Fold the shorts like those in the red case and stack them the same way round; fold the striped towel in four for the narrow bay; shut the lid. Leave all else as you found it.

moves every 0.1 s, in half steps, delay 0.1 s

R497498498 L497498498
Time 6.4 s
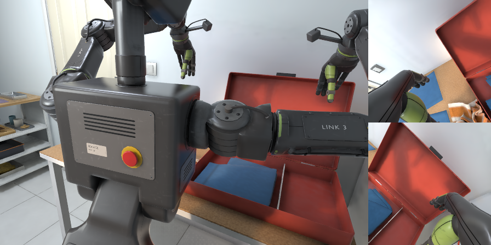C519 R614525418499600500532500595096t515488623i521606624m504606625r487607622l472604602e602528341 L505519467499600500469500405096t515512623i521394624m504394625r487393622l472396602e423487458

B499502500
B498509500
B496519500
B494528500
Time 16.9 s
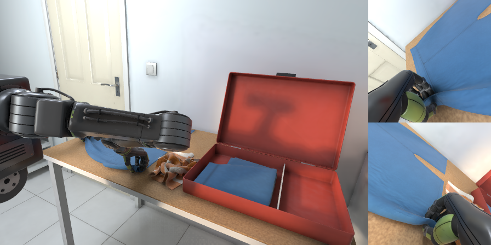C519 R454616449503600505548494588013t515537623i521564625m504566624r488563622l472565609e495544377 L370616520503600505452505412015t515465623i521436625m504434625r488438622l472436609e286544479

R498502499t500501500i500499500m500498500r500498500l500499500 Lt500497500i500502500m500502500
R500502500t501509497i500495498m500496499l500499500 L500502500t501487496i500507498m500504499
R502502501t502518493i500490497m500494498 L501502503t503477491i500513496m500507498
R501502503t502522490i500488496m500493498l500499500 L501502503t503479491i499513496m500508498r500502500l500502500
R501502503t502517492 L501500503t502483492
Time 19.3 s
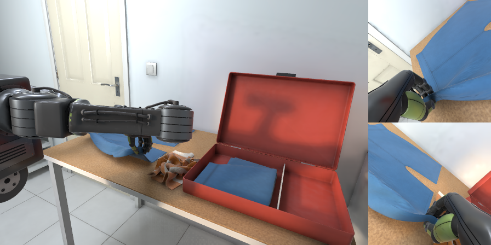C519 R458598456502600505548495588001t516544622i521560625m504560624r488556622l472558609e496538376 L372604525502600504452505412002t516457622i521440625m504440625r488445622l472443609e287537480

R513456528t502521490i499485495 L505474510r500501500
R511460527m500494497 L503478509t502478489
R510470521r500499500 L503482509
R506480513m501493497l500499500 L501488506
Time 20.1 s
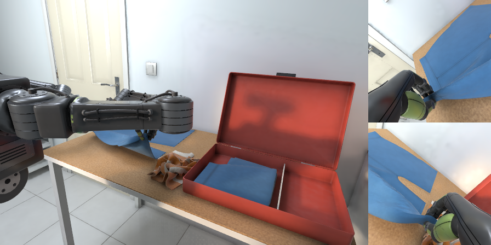C519 R462587464502600505548495588001t516544622i521560625m505559624r488555622l473557609e496533379 L374597529502600504452505412002t516457622i521440625m504440625r487446622l472444609e289534481

R498498499
hold
hold
L498500499
hold
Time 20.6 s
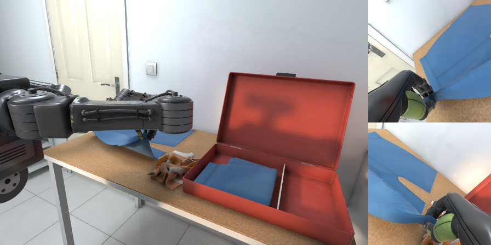C519 R462587464502600505548495588001t516544622i521560625m505559624r488555622l473556609e496533379 L374597529502600504452505412002t516457622i521440625m504440625r487446622l472444609e289534481

R498498499498500499500
hold
hold
hold
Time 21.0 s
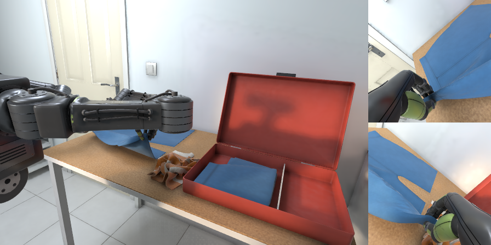C519 R462587464502600504548495588001t516544622i521560625m505559624r488555622l473556609e496533380 L374598529502600504452505412002t516457622i521440625m504440625r487446622l472444609e289534481

R498496499
R501486506 L499496502
R507476514 L499494504
R511464527497500501500 L502490511497500501500
R516456534496500502500 L503490514496500502500
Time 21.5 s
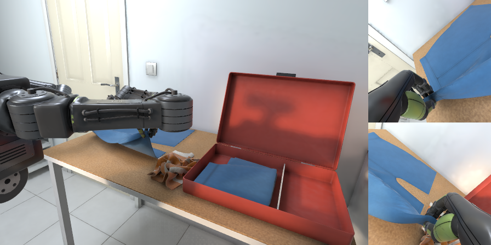C519 R463584466502600504548496588001t516544622i521559625m505559624r488555622l473556609e496532380 L374597530502600504452505412002t516457622i521440625m504440625r487446622l472444609e290534481

R519452541496500502500 L505490515496500502500
R519456544 L505490515
R519460544497500501500 L505490515499500502500l500501500
R519464544 L505490515e521490504
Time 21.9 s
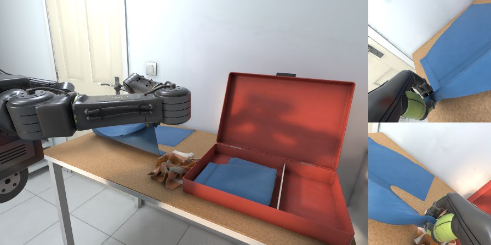C519 R467574476500600501548499588001t516544622i521559625m505559624r488555622l473556609e495529386 L376596533501600501452502412002t516457622i521440625m504440625r487446622l472444609e293533482

R516470537 L505492510499500502500
R511480527500500500500 L503494507
R506488513
hold
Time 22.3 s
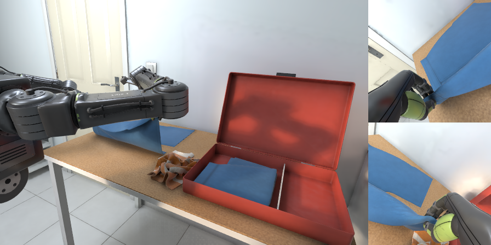C519 R471569483500600500548500588001t516544622i521559625m505559624r488555622l473556609e493527392 L377595536500600500452500412002t516457622i521440625m504440625r487446622l472445609e296532483

L498498499
hold
hold
B502500500
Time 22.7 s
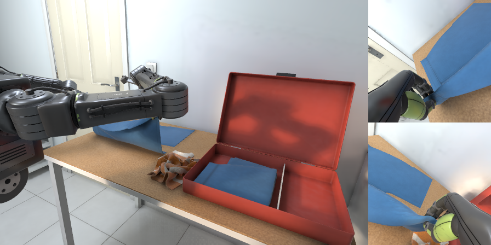C519 R471569483500600500547500588001t516544622i521559625m505559624r488555622l473556609e493527392 L377595536500600501452500412002t516457622i521440625m504440625r487446622l472445609e296532483

R498498499 B510499500
B522497500
B534495500
B543494500
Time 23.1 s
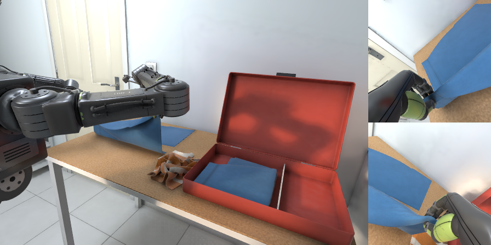C519 R473568488500600501548499588001t516544622i521559625m505559624r488555622l473556609e495527397 L379594540500600501452501412002t516457622i521440625m504440625r487446622l472445609e298532487

B548493500
B550493500
B547493500
B541494500
